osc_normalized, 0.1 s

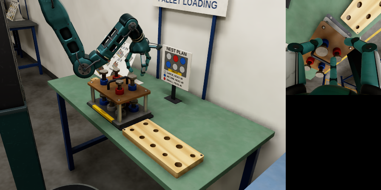R 449 -37 1092, 1 0 -100, -94 -35 -1, 62, tips 0 -39 153, 34 19 153, -34 20 152. Base. Camera -49 -1029 1511, 41 79 -45, 89 -46 1

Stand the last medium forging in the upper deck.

[0.014, -0.102, 0.043, -0.001, 0.004, -0.063, 0.16, 0.000, 0.000, 0.000, 0.000, 0.000, 0.000, 0.000, 0.000, 0.000, 0.000, 0.000, 0.000]
